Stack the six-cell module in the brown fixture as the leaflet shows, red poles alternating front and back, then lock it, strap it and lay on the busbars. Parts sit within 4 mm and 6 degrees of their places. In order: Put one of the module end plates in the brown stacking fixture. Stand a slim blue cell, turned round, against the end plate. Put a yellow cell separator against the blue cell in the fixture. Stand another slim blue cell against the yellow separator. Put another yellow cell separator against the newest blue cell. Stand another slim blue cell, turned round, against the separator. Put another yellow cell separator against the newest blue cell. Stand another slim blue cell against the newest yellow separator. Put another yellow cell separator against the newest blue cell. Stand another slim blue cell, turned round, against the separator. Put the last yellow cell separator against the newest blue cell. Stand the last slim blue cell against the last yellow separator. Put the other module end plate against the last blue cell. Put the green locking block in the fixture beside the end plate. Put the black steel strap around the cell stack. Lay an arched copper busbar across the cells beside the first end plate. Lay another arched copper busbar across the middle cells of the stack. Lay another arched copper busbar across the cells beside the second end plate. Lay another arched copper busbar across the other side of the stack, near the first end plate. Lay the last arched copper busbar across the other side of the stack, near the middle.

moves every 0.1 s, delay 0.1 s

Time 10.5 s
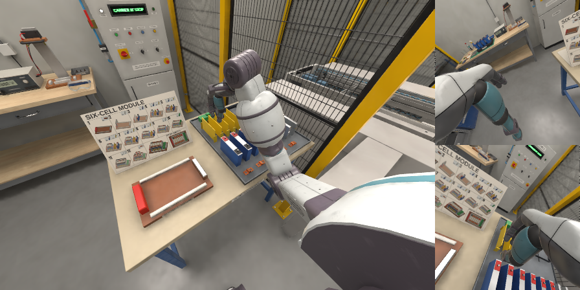C546 R498592383500600500453500588026t521535653i530581654m506581654e567628323 L342571247500600500574500433119t521513652i530370654m506370654e377495116 E472546

R508505503499503500500e511499500
R513508505498505500500e519498500
R518510508498507500500e525497498
R522512509498509500500e528496496
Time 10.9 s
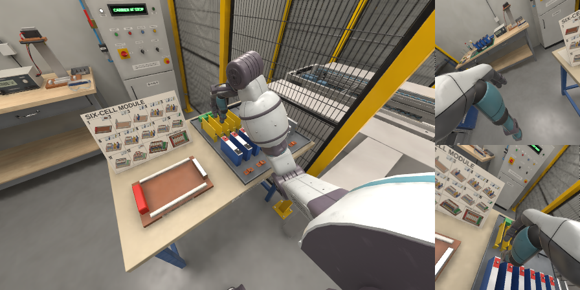C546 R501594384500600498457502590026t521535653i530581654m506581654e571627322 L342571247500600500574500433119t521513652i530370654m506370654e378495116 E472546

R527513510498510500500e534495494
R530515510498511499500e538493493
R534514511498512500500e542490493
R537515512498514500500e545487492
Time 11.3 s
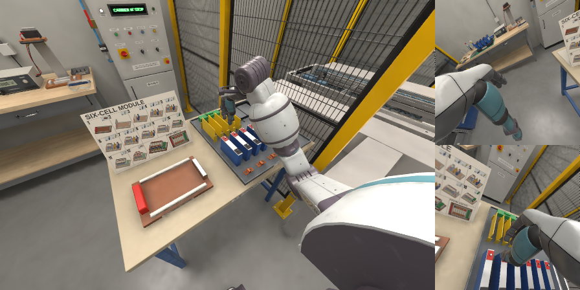C546 R512600388500600495471505596026t521535653i530581654m506581654e584625320 L342571247500600501574500433119t521513652i530370654m506370654e377495116 E472546

R540515512498515500500e547485491
R542513513498515499500e547481491
R543512512499515499500e548478490
R544509511500515499500e548474489
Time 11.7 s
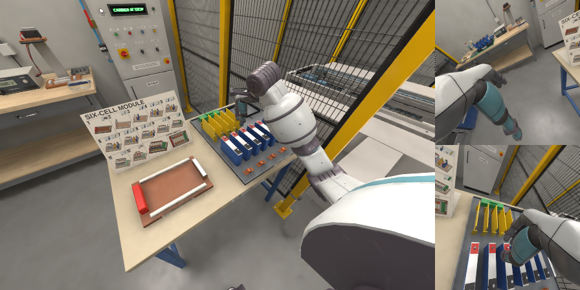C546 R529605393499600492491508599026t521535653i530581654m506581654e602619317 L342571247500600501574500433119t521513652i530370654m506370654e377495116 E472546

R543507511500515499500e546472489
R543504511501516499500e544469490
R541503510501515499500e541468490
R539500509502514499500e538467491
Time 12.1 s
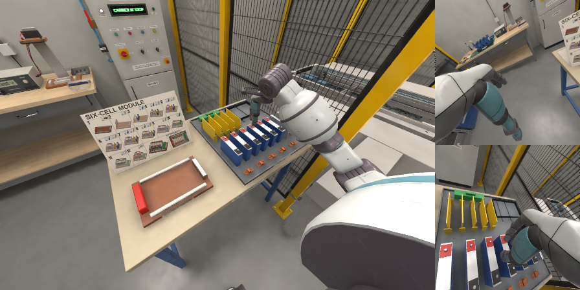C546 R546608397499600492513508599026t521535653i530581654m506581654e620608313 L342571247500600501574500433119t521513652i530370654m506370654e377495116 E472546

R536497510502513499500e534466492
R533497509502512499500e530466493
R530495508503511499500e527467493
R526495507503510499500e523470494
